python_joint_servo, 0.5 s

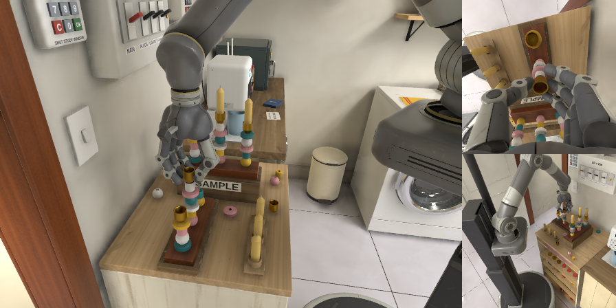R joints -43 39 4 99 -17 49 11, 451 411 190, 0 0 -100, 91 42 0, 24, tips 0 -22 176, 30 17 177, 0 25 178, -30 18 177. Torso joints 892. Base. Camera -43 728 564, 65 -59 -48, -66 -75 2
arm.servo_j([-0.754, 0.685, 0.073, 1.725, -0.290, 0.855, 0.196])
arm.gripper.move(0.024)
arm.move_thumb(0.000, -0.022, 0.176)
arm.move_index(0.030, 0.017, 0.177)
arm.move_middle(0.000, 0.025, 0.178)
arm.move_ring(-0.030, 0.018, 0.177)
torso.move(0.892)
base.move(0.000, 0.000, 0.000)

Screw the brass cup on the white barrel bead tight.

arm.servo_j([-0.962, 0.699, -0.196, 1.714, -0.049, 0.874, 1.106])
arm.gripper.move(0.009)
arm.move_thumb(0.000, -0.017, 0.174)
arm.move_middle(0.000, 0.019, 0.176)
